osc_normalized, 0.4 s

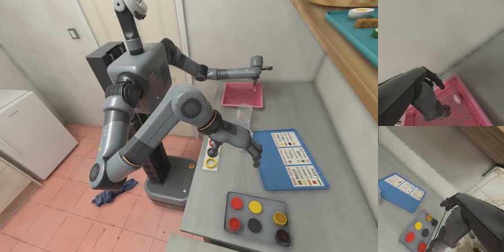R 501 -362 364, 1 0 -100, 100 8 1, 96, tips 17 -13 122, 29 106 123, 6 107 125, -18 107 121. L 596 508 90, 0 0 -100, 5 -100 0, 24, tips 17 -18 124, 26 -75 125, 6 -43 75, -13 -40 66. Base. Camera 503 -676 780, -27 67 -69, 96 25 -13

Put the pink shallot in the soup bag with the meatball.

[0.000, 0.000, 0.000, 0.000, 0.000, 0.000, -1.00, 0.000, 0.000, 0.000, 0.000, 0.000, 0.000, 0.000, 0.000, 0.000, 0.000, 0.000, 0.000, 0.006, 0.044, -0.007, -0.009, -0.006, 0.038, 0.50, 0.000, 0.000, 0.000, 0.000, 0.000, 0.000, 0.000, 0.000, 0.000, 0.000, 0.000, 0.000, 0.000, 0.000, 0.000]
